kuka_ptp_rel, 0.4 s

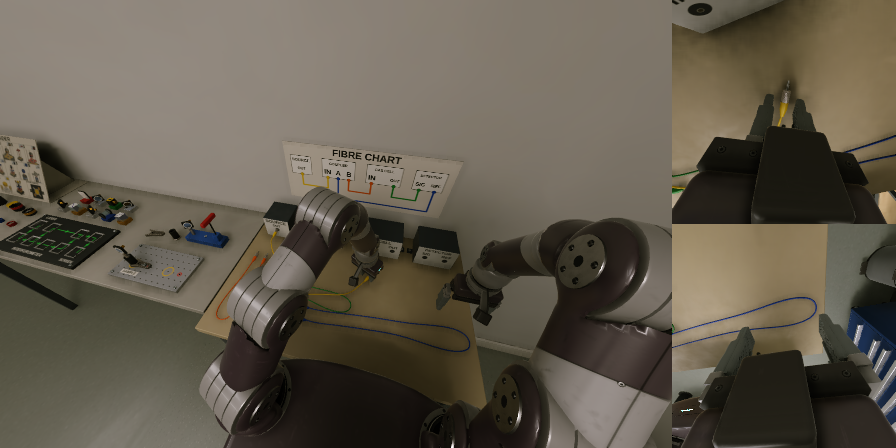R joints 10 10 14 121 0 35 -11, 363 -244 1013, 0 0 -100, 0 -100 0, 94. L joints -22 36 18 97 4 17 -10, 477 12 908, 19 -10 -98, -48 -88 0, 30. Torso joints 728. Base. Camera 22 18 1607, 69 17 -71, 24 -97 0

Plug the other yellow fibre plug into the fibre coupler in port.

L: PTP_REL {A1 0.01, A2 1.44, A3 0.69, A4 -0.65, A5 0.47, A6 -1.47, A7 -0.49}
